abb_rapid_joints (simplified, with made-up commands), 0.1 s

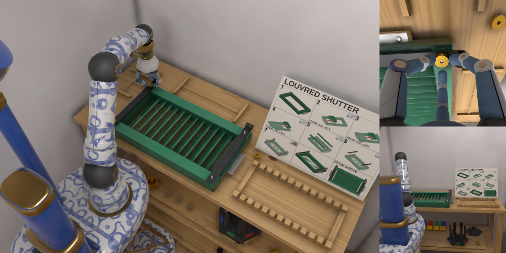R joints -21 28 -3 87 1 64 52, 535 161 79, 1 0 -100, 83 -56 1, 27, tips 0 -22 146, 18 10 146, -19 11 146. Torso joints 458. Base. Camera -328 -629 1220, 51 36 -78, 54 -84 -3
MoveAbsJ [-20.8,28.4,-2.8,87.2,1.3,64.0,52.1], v10, fine, tool0;
g_MoveTo 27.1;
Set_thumb [0.0,-22.1,145.9];
Set_index [18.3,10.5,145.5];
Set_middle [-18.6,10.6,145.5];
Set_torso [458.1];
Set_base [0.0,0.0,0.0];

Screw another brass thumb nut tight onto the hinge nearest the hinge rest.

MoveAbsJ [-17.4,28.9,1.9,88.0,-1.0,62.8,31.0], v200, fine, tool0;
g_MoveTo 29.6;
Set_thumb [0.0,-22.3,146.0];
Set_index [19.5,11.4,145.9];
Set_middle [-19.6,11.7,146.1];
